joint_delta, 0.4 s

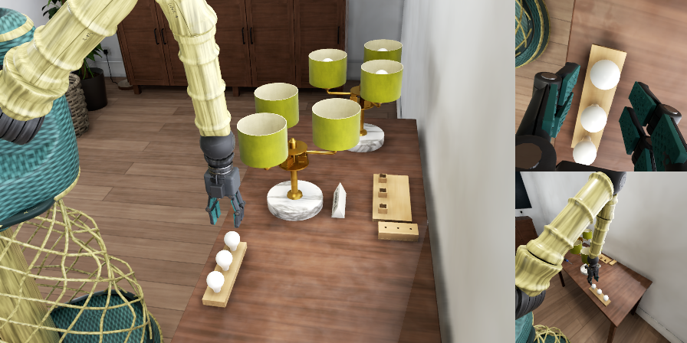R joints 139 29 -8 132 -84 -15 11, 491 -379 142, -1 1 -100, 73 -69 -1, 56. Torso joints 688. Base. Camera 144 -1369 937, 35 77 -53, 89 -46 -7

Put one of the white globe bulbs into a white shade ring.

R442477499479396541612500 B500500500
